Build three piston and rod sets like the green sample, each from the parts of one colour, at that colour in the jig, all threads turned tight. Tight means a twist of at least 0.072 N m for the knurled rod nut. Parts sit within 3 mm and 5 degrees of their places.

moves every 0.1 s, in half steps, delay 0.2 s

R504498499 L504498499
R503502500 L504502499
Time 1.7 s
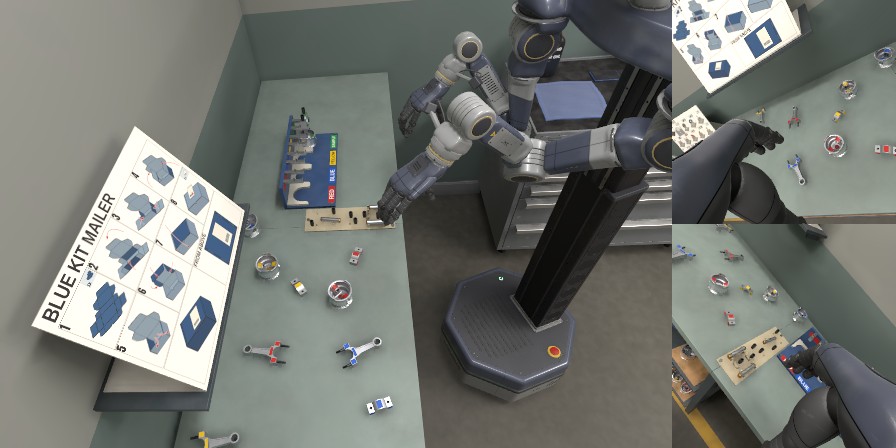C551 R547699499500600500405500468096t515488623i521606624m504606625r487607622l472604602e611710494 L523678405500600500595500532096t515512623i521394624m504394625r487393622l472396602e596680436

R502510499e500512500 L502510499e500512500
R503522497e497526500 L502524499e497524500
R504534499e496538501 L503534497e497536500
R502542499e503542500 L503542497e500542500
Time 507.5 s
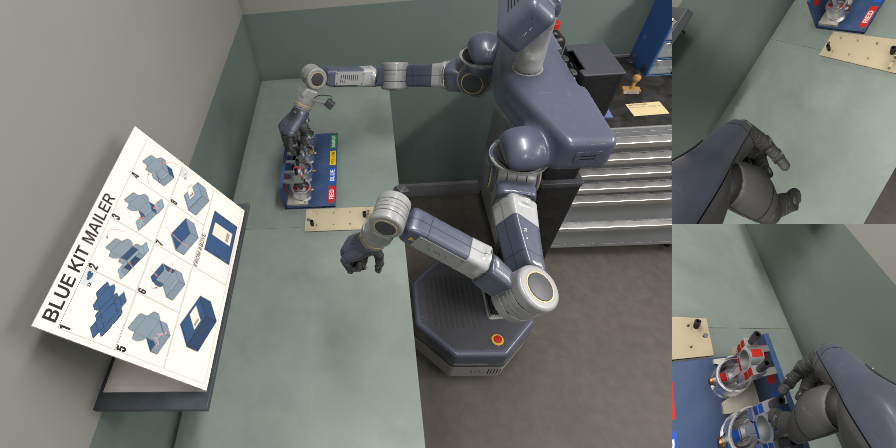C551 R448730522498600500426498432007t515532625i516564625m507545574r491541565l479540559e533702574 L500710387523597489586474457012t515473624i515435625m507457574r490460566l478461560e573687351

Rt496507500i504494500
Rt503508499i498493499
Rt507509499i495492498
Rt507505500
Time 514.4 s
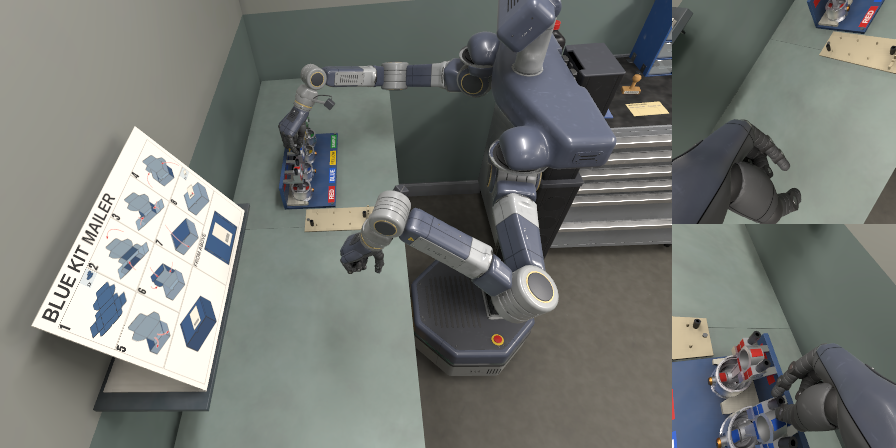C551 R448731522498600500426498432000t508539625i522557625m507545574r491541565l479540559e533702573 L500710387523597489586474457012t515473624i515435625m507457574r490460566l478461560e573687351

hold
Rt504500500i498501500
Rt503498500i498504500
Rt503495500i499506500
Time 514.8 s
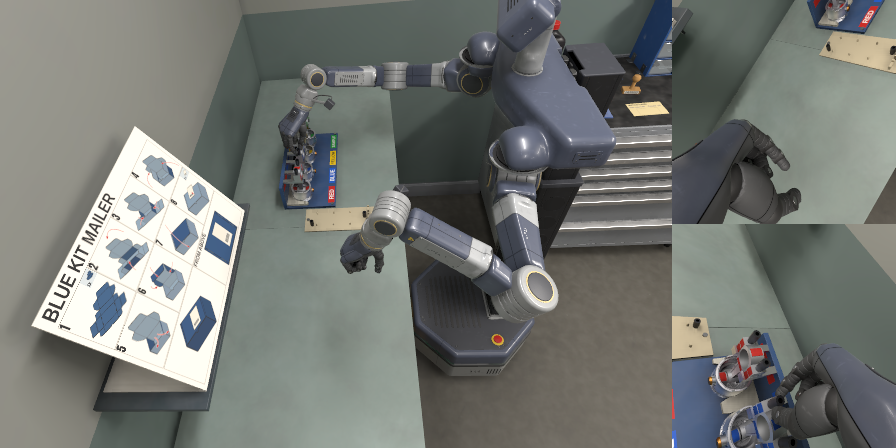C551 R448731522498600500426498432001t513536625i517559625m507545574r491541565l479540559e533702573 L500710387523597489586474457012t515473624i515435625m507457574r490460566l478461560e573687351

Rt501496500i501504500
Rt495498500i505502500
Rt489503500i509498500
Rt488506500i511495500
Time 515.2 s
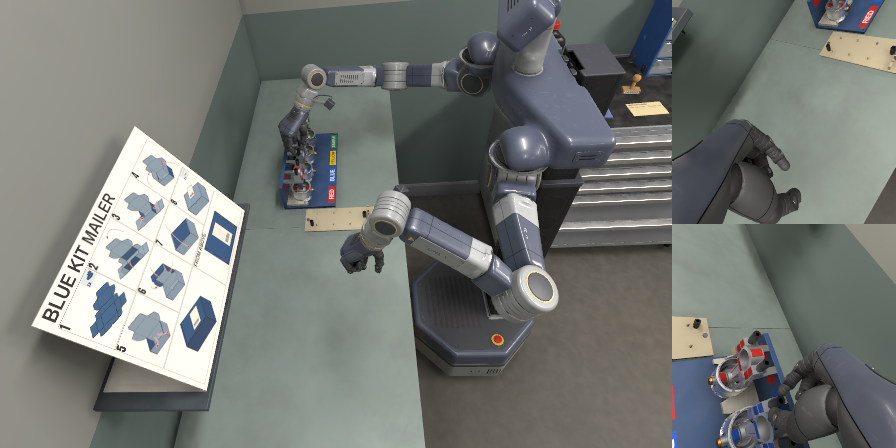C551 R448731522498600500426498432007t515532625i516564625m507545574r491541565l479540559e533702573 L500710387523597489586474457012t515473624i515435625m507457574r490460566l478461560e573687351

Rt492507500i507494500
Rt499507500i501493500
Rt505508499i497492499
Rt507508499i495492498
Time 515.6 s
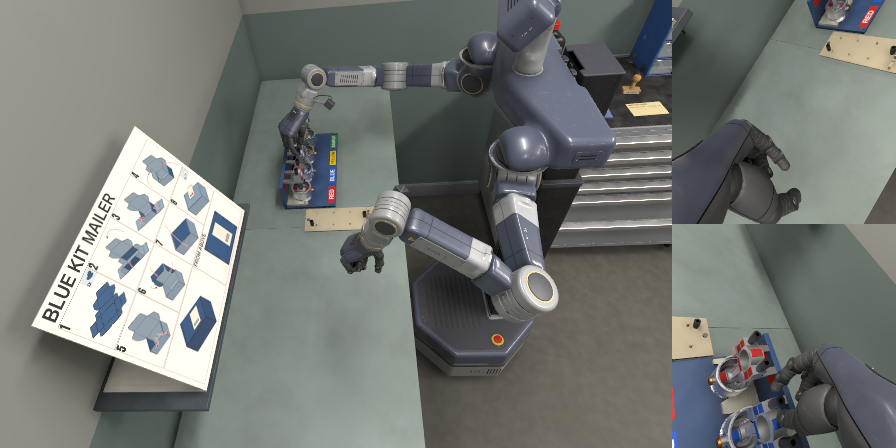C551 R448731522498600500426498432002t503536625i527560625m507545574r491541565l479540559e533702573 L500710387523597489586474457012t515473624i515435625m507457574r490460566l478461560e573687351

Rt507504500i497496499
Rt506503500i497497499
Rt506503499
Rt507503498i497496498
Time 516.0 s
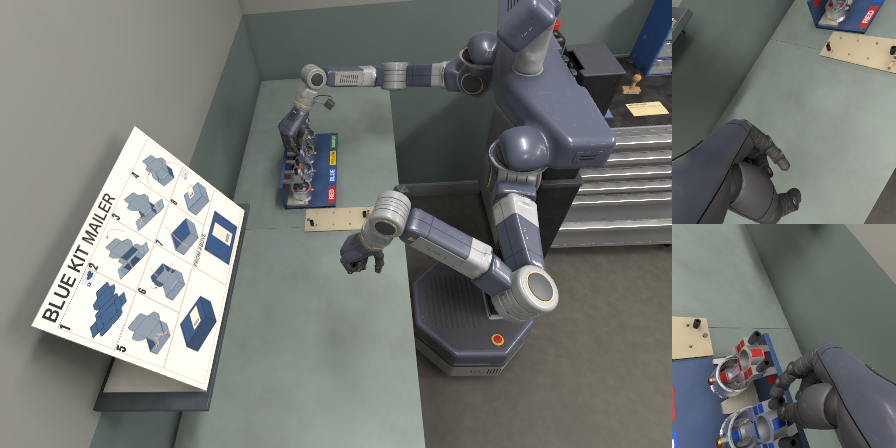C551 R448731522498600500426498432000t506541625i524556626m507545574r491541565l479540559e533702573 L500710387523597489586474457012t515473624i515435625m507457574r490460566l478461560e573687351

Rt508503498i496496498
Rt508504498i495496498
Rt509505498i496496498
Ri497495498
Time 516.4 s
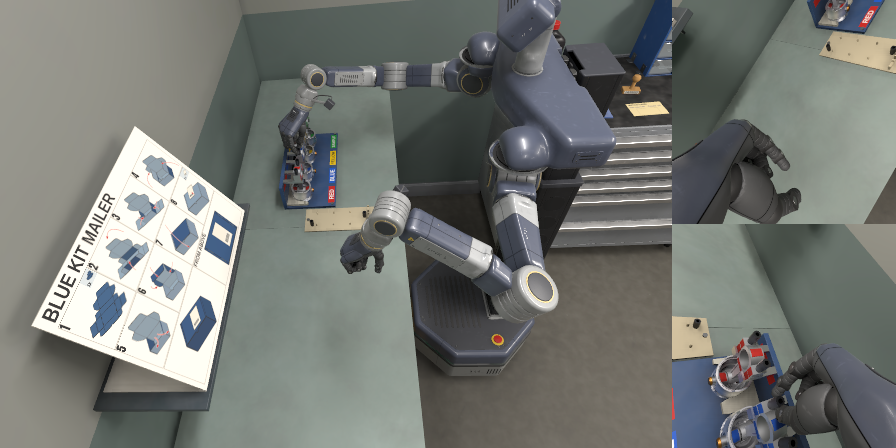C551 R448731522498600500426498432000t508538624i521557626m507545574r491541565l479540559e533702573 L500710387523597489586474457012t515473624i515435625m507457574r490460566l478461560e573687351

hold
Rt503499500i499502500
Rt502496500i499506500
Rt502496500
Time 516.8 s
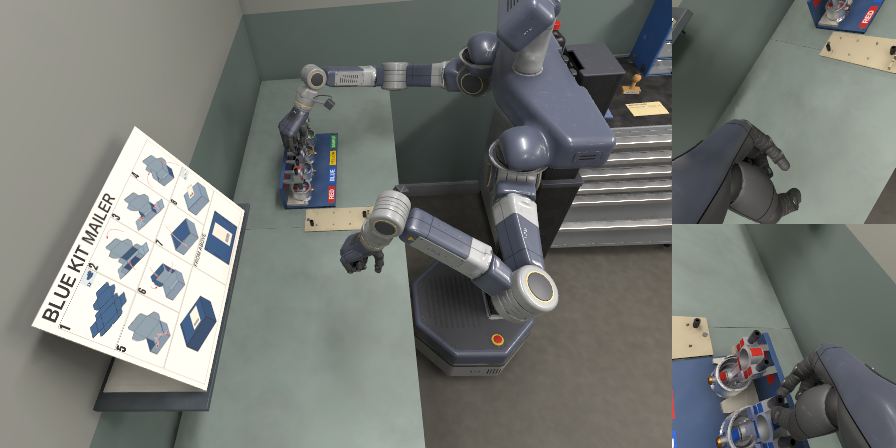C551 R448731522498600500426498432001t514536625i516559625m507545574r491541565l479540559e533702573 L500710387523597489586474457012t515473624i515435625m507457574r490460566l478461560e573687351

Rt497497500i503504500
Rt491501500i508500500
Rt488505500i511496500
Rt490506500i510494500
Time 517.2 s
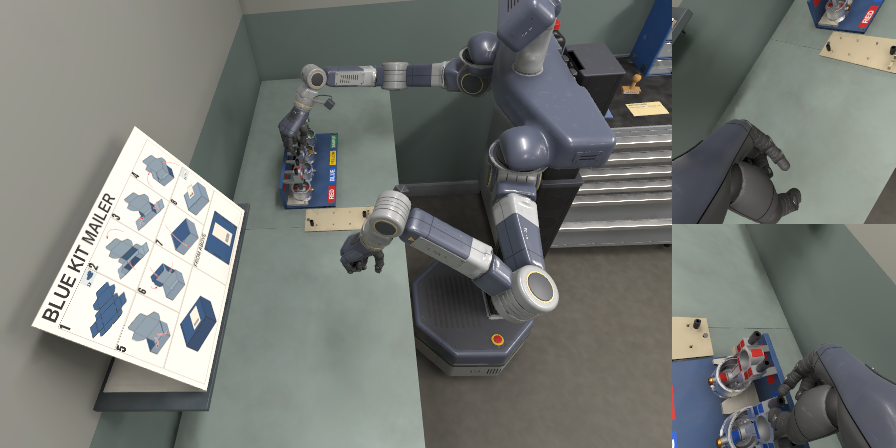C551 R448731522498600500426498432007t515532625i516564625m507545574r491541565l479540559e533702573 L500710387523597489586474457012t515473624i515435625m507457574r490460566l478461560e573687351

Rt497507500i504493500
Rt503508499i498493499
Rt507508499i495492498
Rt507505500i496495499
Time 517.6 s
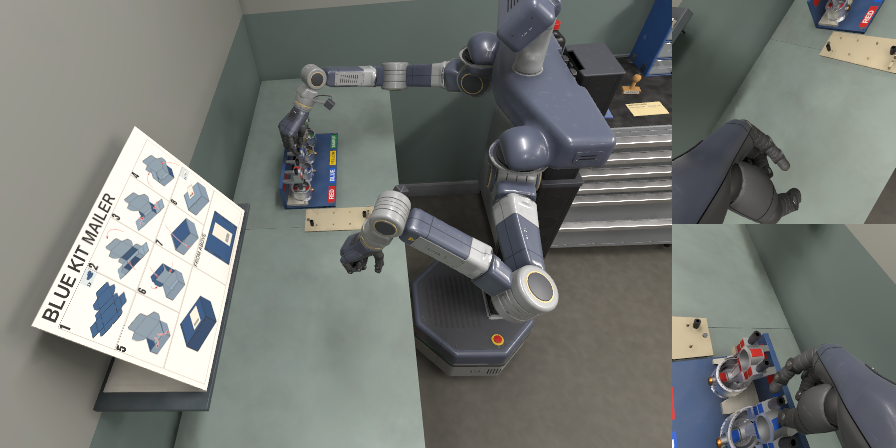C551 R448731522498600500426498432001t503536625i527560625m507545574r491541565l479540559e533702573 L500710387523597489586474457012t515473624i515435625m507457574r490460566l478461560e573687351

Rt506503500
Ri497496499
Rt507503499i497497498
Rt507503499i496496498
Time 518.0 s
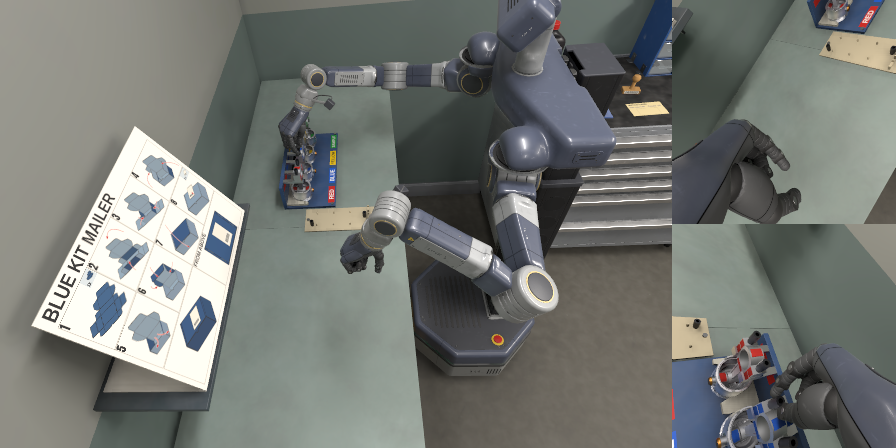C551 R448731522498600500426498432000t506541625i524556626m507545574r491541565l479540559e533702573 L500710387523597489586474457012t515473624i515435625m507457574r490460566l478461560e573687351

Rt508503498i496496498
Rt509504498i496496498
Ri497495498
Rt508506498
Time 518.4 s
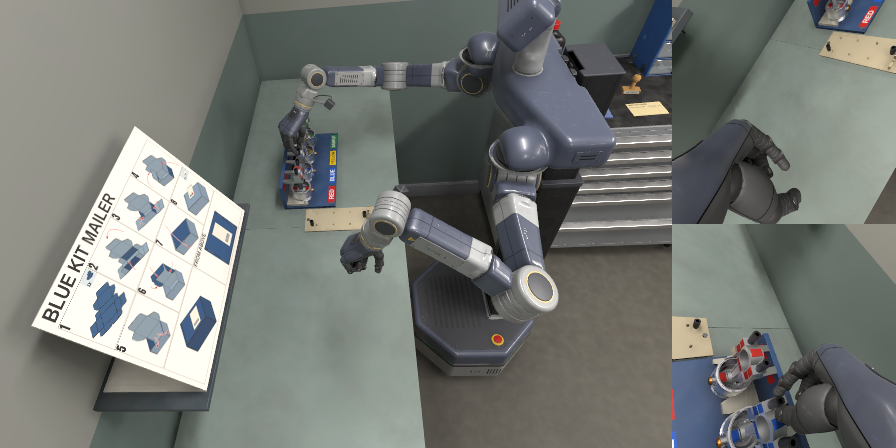C551 R448731522498600500426498432000t508538625i520558626m507545574r491541565l479540559e533702573 L500710387523597489586474457012t515473624i515435625m507457574r490460566l478461560e573687351

Rt504500500i498501500
Rt503497500i499504500
Rt502496500i499506500
R503500500t499497500i501504500
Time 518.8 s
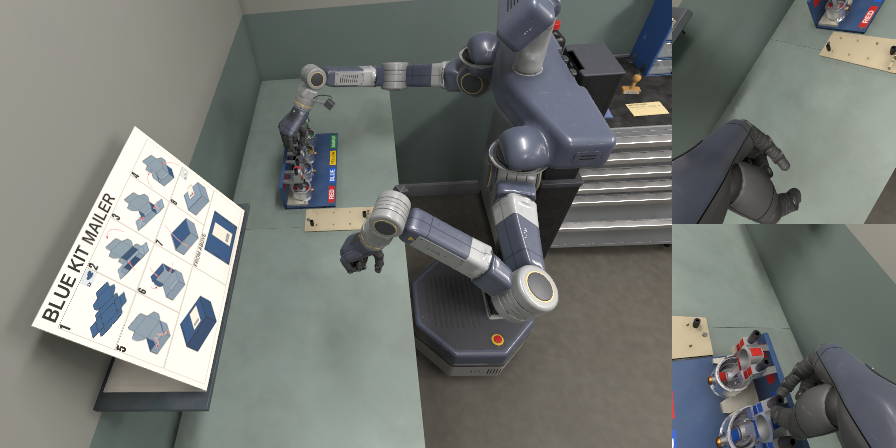C551 R448731522498600500426498432001t514536625i516559625m507545574r491541565l479540559e533702574 L500710387523597489586474457012t515473624i515435625m507457574r490460566l478461560e573687351

Rt493499500i506502500
Rt489503500i510497500
Rt489506500i511495500
Rt494507500i506494500
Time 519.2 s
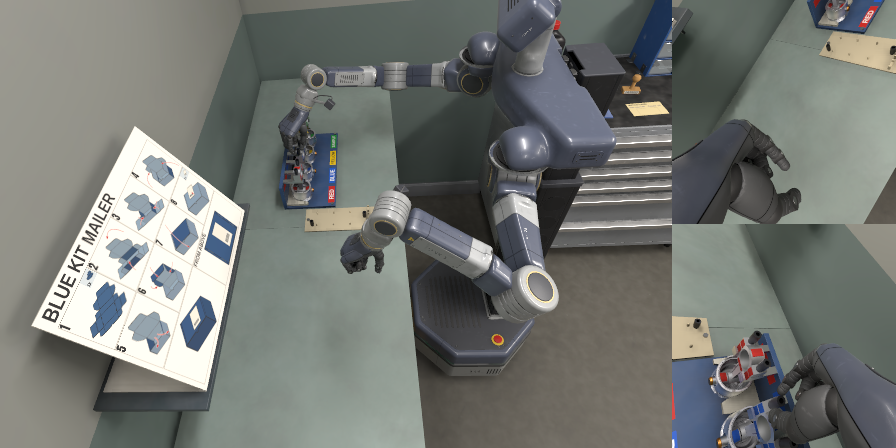C551 R448731522498600500426498432007t513532625i517564625m507545574r491541565l479540559e533703573 L500710387523597489586474457012t515473624i515435625m507457574r490460566l478461560e573687351

Rt500507499i500493499
Rt506508499i496492499
Rt507507499i496492498
Rt506503500i497496499
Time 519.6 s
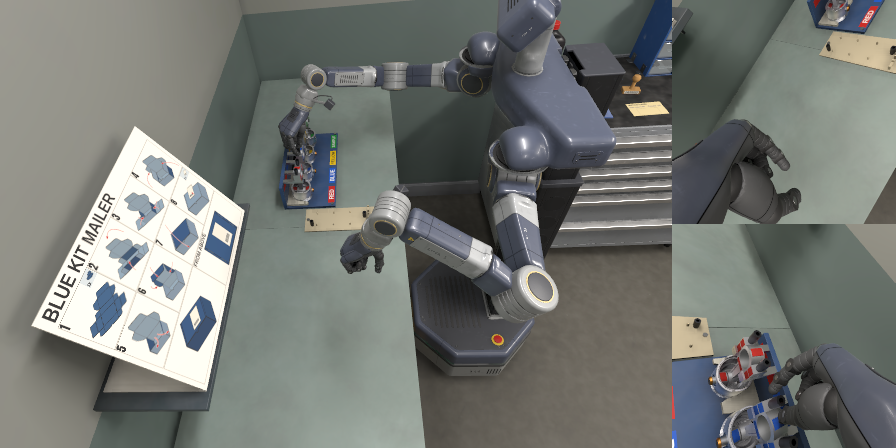C551 R448731522498600500426498432000t503539625i527558625m507545574r491541565l479540559e533703573 L500710387523597489586474457012t515473624i515435625m507457574r490460566l478461560e573687351

Ri497496499
Rt506502500i496497499
Rt507503499
Rt508503499i496496498
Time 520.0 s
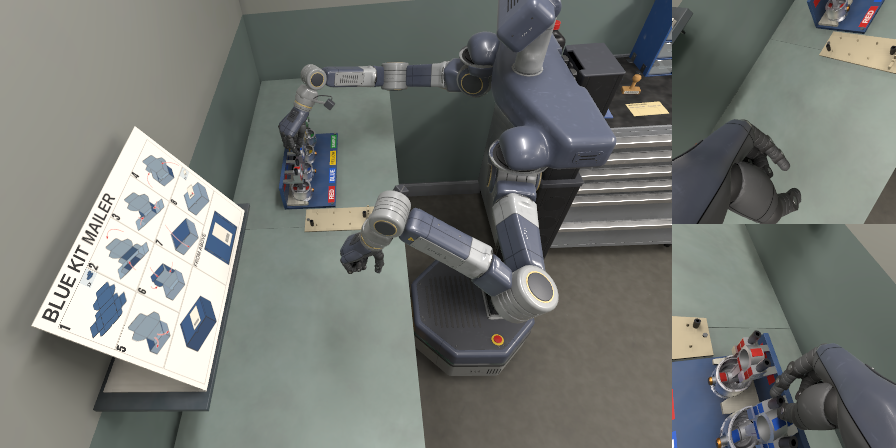C551 R448731522498600500426498432000t506541625i524556626m507545574r491541565l479540559e533703573 L500710387523597489586474457012t515473624i515435625m507457574r490460566l478461560e573687351

Rt508504498i496496498
Rt509505498i496495498
hold
Rt507506498
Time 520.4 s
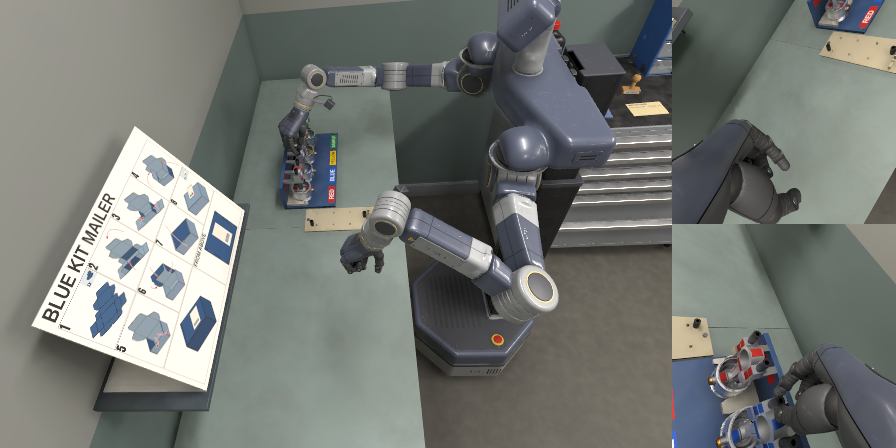C551 R448731522498600500426498432000t509538625i519559626m507545574r491541565l479540559e533702573 L500710387523597489586474457012t515473624i515435625m507457574r490460566l478461560e573687351

Rt504498500i499503500
Rt503495500i499506500
Rt501496500
Rt496498500i504503500
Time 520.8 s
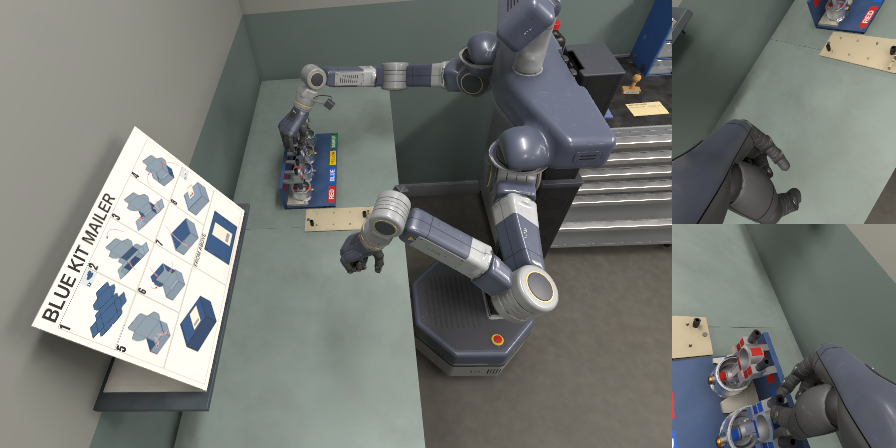C551 R448731522498600500426498432001t514536625i516560626m507545574r491541565l479540559e533703574 L500710387523597489586474457012t515473624i515435625m507457574r490460566l478461560e573687351

Rt490501500i509499500
Rt488505500i511495500
Rt491507500i508494500
Rt497507499i502493499
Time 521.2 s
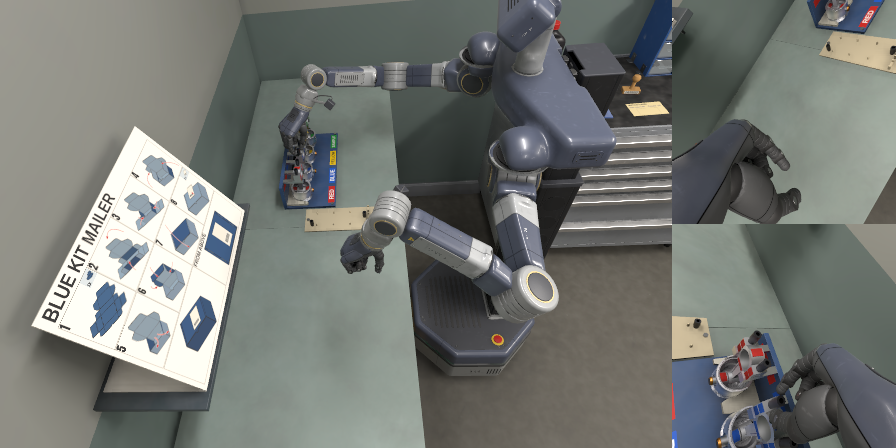C551 R448731522498600500426498432007t511532625i520564626m507545574r491541565l479540559e533703573 L500710387523597489586474457012t515473624i515435625m507457574r490460566l478461560e573687351

Rt504508499i498493498
Rt507508499i496492498
Rt507504500i497495499
Ri497496499
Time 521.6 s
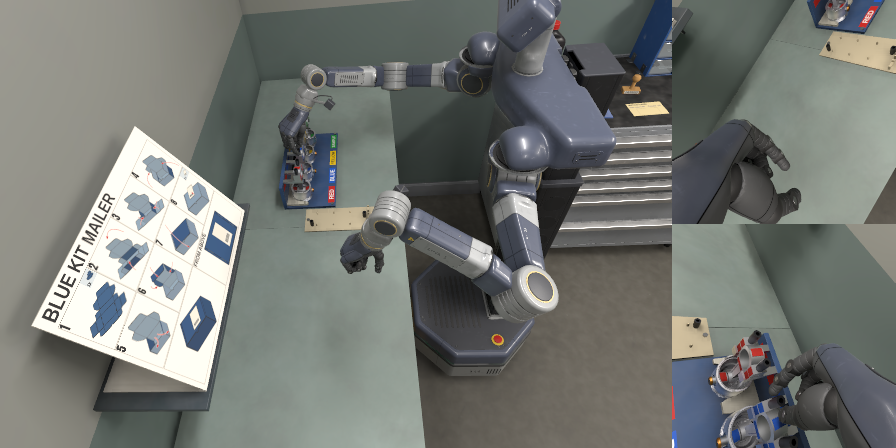C551 R448731522498600500426498432000t504540624i526556625m507545574r491541565l479540559e533703573 L500710387523597489586474457012t515473624i515435625m507457574r490460566l478461560e573687351

Rt506503500i497497499
Rt507503499i496497498
Rt508503499i496497499
Rt508503498i495496498
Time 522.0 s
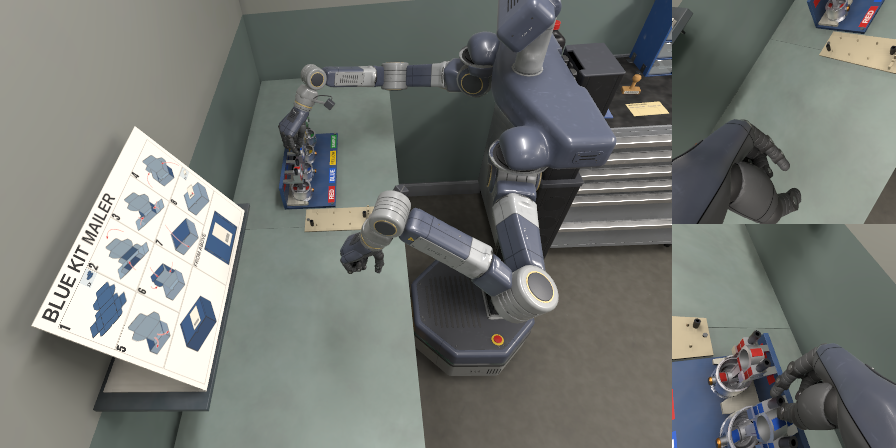C551 R448731522498600500426498432000t506541625i524556626m507545574r491541565l479540559e533702573 L500710387523597489586474457012t515473624i515435625m507457574r490460566l478461560e573687351

Rt508504498
Rt508505498i497495498
Rt507506498
Rt504499500i498502500
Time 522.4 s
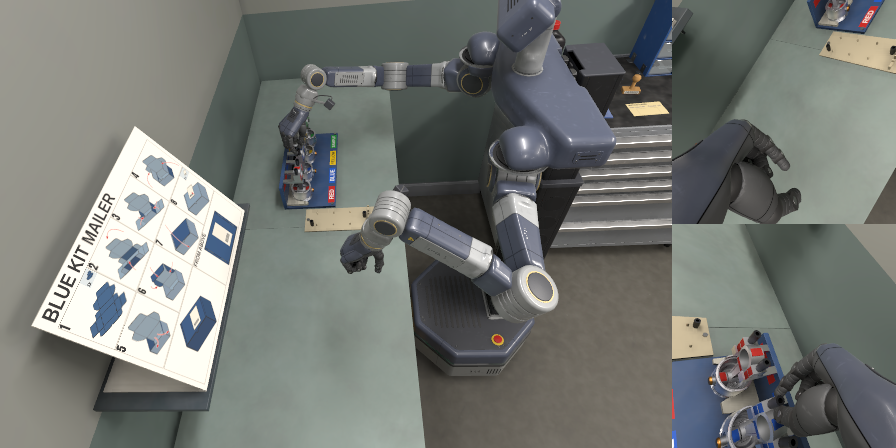C551 R448731522498600500426498432000t510537625i518559626m507545574r491541565l479540559e533702573 L500710387523597489586474457012t515473624i515435625m507457574r490460566l478461560e573687351

Rt503496500i499505500
Rt502495500i499505500
Rt498497500i502504500
Rt492500500i507501500
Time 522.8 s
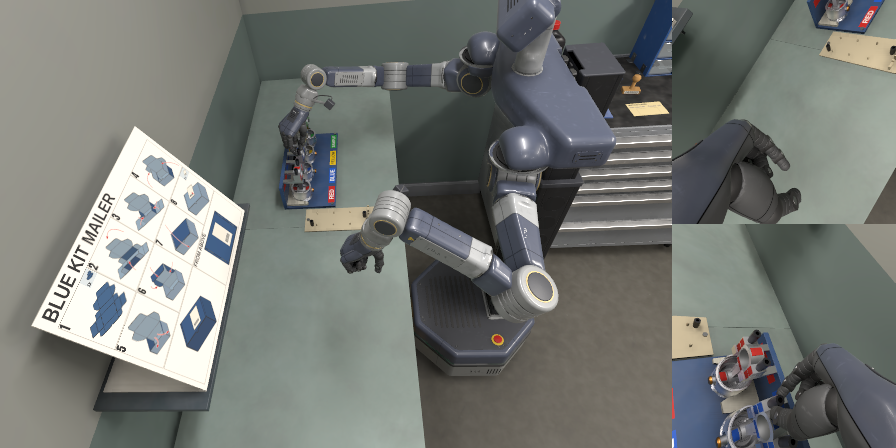C551 R448731522498600500426498432003t514535625i515561625m507545574r491541565l479540559e533703573 L500710387523597489586474457012t515473624i515435625m507457574r490460566l478461560e573687351

Rt489504500i511497500
Rt489506500i510494500
Rt495507500i505493500
Rt501508499i499493499
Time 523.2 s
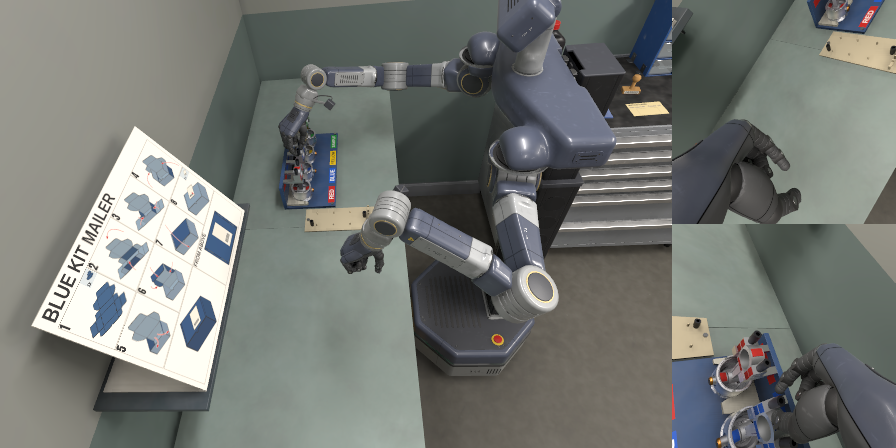C551 R448731522498600500426498432006t508533625i522564625m507545574r491541565l479540559e533703573 L500710387523597489586474457012t515473624i515435625m507457574r490460566l478461560e573687351

Rt507509499i496492498
Rt508505500i496494499
Ri497496499
Ri497496499
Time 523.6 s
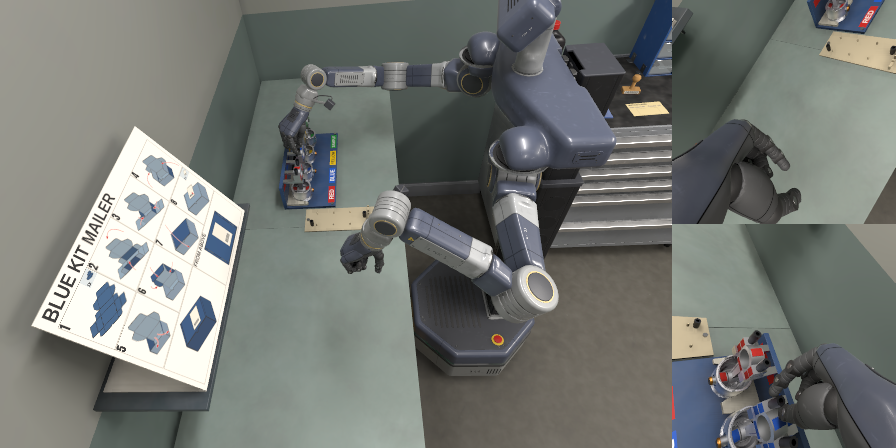C551 R448731522498600500426498432000t505541624i526556625m507545574r491541565l479540559e533703573 L500710387523597489586474457012t515473624i515435625m507457574r490460566l478461560e573687351

Rt506503499i497497498
Rt507503498i496497498
Rt508503498i496496498
Rt508504498i496496498
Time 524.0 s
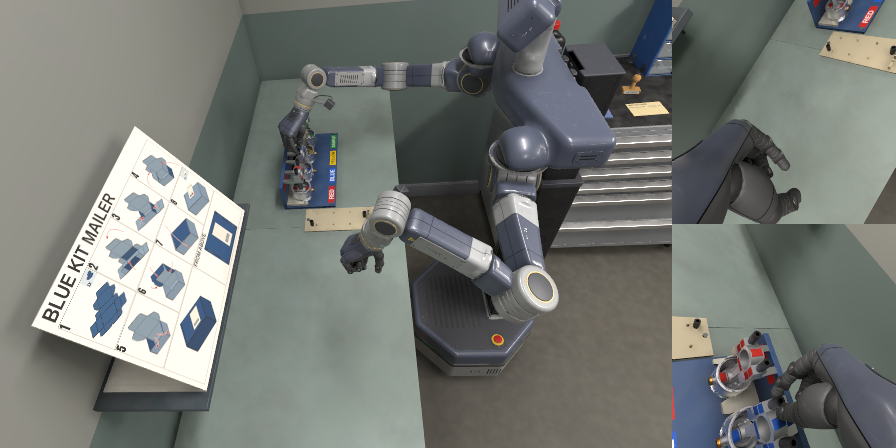C551 R448731522498600500426498432000t507540625i523557626m507545574r491541565l479540559e533702573 L500710387523597489586474457012t515473624i515435625m507457574r490460566l478461560e573687351

Rt508505498i496495498
hold
Rt504500500i498501500
Rt503498500i499504500
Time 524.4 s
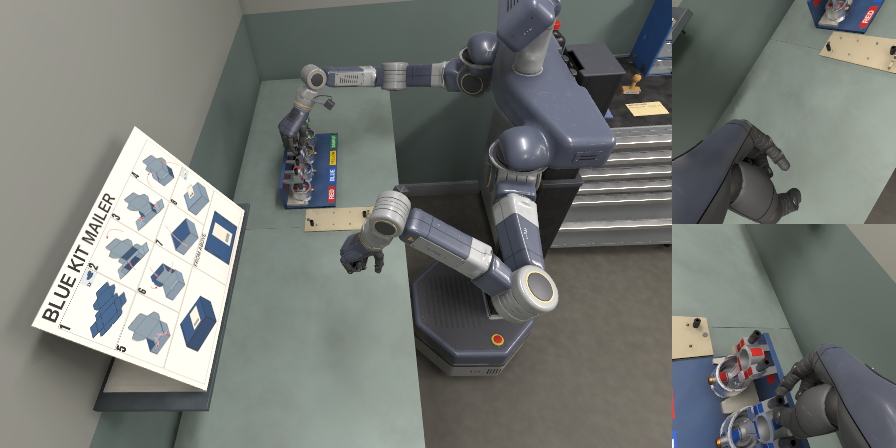C551 R448731522498600500426498432000t511537625i518559625m507545574r491541565l479540559e533703573 L500710387523597489586474457012t515473624i515435625m507457574r490460566l478461560e573687351

Rt502496500i499506500
Rt501496500i501504500
Rt495498500i505502500
Rt490502500i510498500
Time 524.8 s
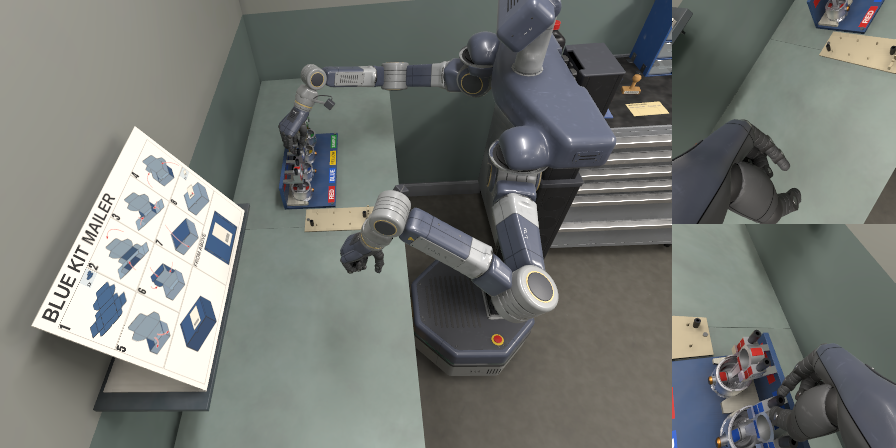C551 R448731522498600500426498432005t515534625i515562625m507545574r491541565l479540559e533703573 L500710387523597489586474457012t515473624i515435625m507457574r490460566l478461560e573687351

Rt488506500i511495500
Rt492507500i507494500
Rt499507500i501493500
Rt505508499i497492499
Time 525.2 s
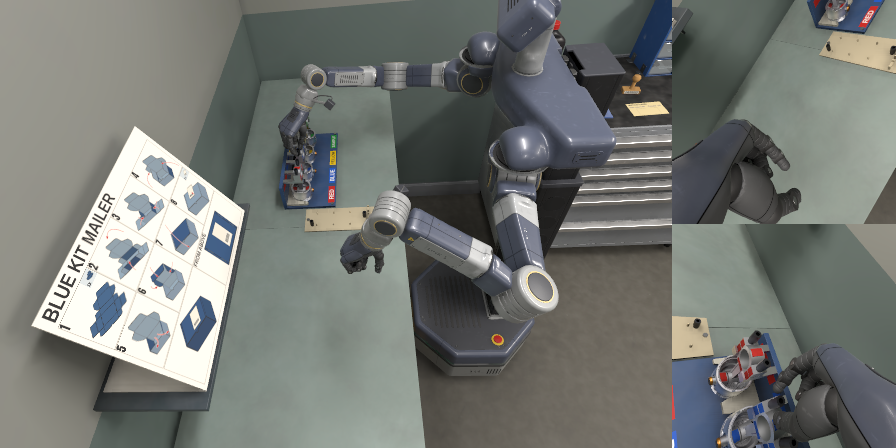C551 R448731522498600500426498432005t506534625i525562625m507545574r491541565l479540559e533703573 L500710387523597489586474457012t515473624i515435625m507457574r490460566l478461560e573687351

Rt507508499i495492498
Rt506504500i496496499
Rt506503500
hold
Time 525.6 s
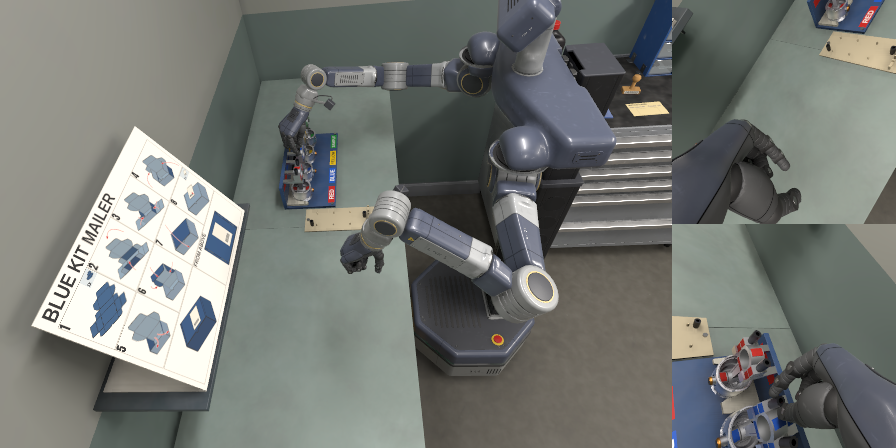C551 R448731522498600500426498432000t506541625i525555625m507545574r491541565l479540559e533703573 L500710387523597489586474457012t515473624i515435625m507457574r490460566l478461560e573687351

Rt507503498i497497498
Rt508503498i496496498
Rt509504498i496496498
Rt508505498i496495498
